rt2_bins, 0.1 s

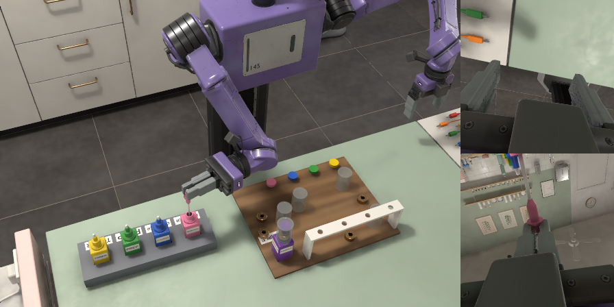R 493 -409 1048, 17 -98 0, 98 17 0, 9. L 432 339 981, 0 0 -100, 0 -100 0, 94. Base. Camera 1214 -629 1971, -62 28 -73, 41 91 0

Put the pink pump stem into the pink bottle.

0 128 128 120 128 128 128 255 128 128 128 128 128 128 0 128 128 128
